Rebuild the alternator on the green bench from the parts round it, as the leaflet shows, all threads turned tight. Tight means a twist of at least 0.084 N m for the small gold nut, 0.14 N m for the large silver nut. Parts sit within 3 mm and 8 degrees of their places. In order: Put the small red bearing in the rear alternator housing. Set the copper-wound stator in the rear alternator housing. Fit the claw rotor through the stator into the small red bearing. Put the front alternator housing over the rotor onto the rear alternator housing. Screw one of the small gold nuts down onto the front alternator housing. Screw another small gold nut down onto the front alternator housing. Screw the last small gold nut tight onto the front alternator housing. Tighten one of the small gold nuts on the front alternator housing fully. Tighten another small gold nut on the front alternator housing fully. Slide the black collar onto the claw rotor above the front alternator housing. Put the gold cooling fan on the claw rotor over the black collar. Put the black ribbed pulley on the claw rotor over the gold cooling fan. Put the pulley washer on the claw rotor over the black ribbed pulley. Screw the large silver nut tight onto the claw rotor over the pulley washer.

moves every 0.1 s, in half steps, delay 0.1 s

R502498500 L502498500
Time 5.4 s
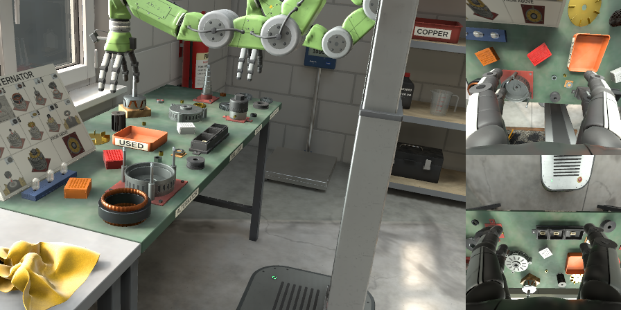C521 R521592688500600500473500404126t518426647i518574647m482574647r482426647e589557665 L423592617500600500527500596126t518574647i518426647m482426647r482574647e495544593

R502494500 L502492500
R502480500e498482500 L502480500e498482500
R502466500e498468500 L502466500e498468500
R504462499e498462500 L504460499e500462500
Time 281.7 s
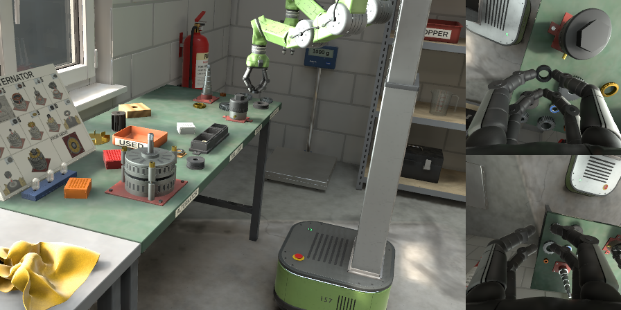C521 R569595843500600500492500400023t518481646i518520647m482519646r482481647e614555784 L531621772500600501400500494022t519520646i518482646m482494646r482505646e573556706

L468470425
L462486412
L459496408
L459500406
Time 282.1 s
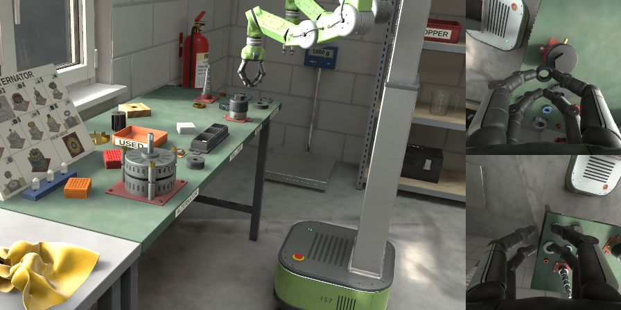C521 R569595842500600500492500400023t518481646i518520647m482519646r482481647e614555784 L523616756500600501400500494022t519520646i518482646m482494646r482505646e574557696

L461506408
L465518415
L467536425
L473550438
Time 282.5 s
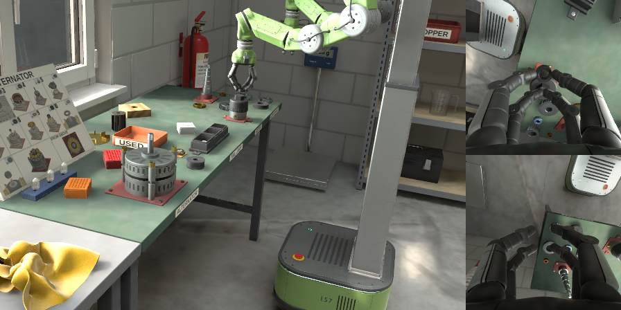C521 R569595842500600500492500400023t518481646i518520647m482519646r482481647e614555784 L514619737501600501400501494022t519520646i518482646m482494646r482505646e575560688

L482558453
L487550468498498502500
L492536479
L498518488
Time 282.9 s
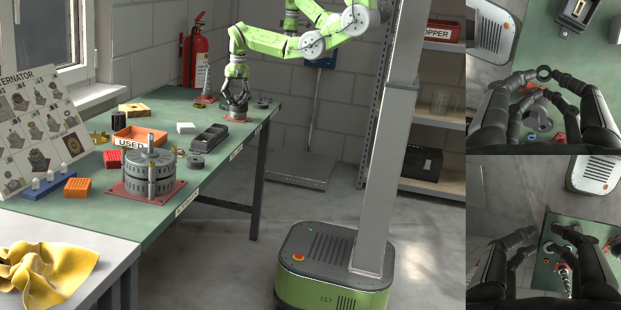C521 R569595842500600500492500400023t518481646i518520647m482519646r482481647e614555784 L510630728501600500400501493022t519520646i518482646m482494646r482505646e575564686

L501506496
hold
hold
hold
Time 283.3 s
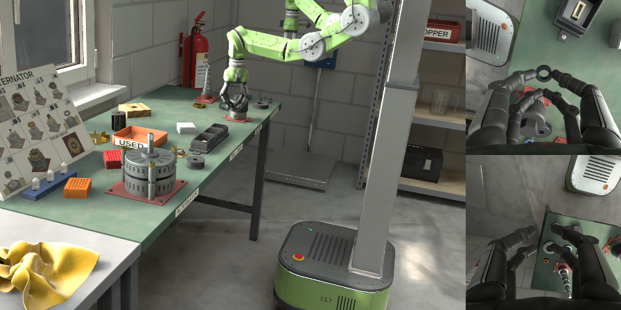C521 R569595842500600500492500400023t518481646i518520647m482519646r482481647e614555784 L510632727500600500400500493022t519520646i518482646m482494646r482505646e575564686

B500502500
B500508500
B500516500
B501524501
B501532501
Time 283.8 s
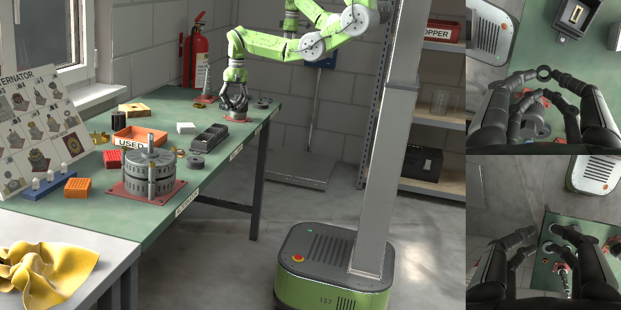C521 R568595839500600499492499400023t518481646i518520647m482519646r482481647e612555778 L508632723500600499400500493022t519520646i518482646m482494646r482505646e573564680

L498500492 B501539501
B501546501
B501551501
B501556501
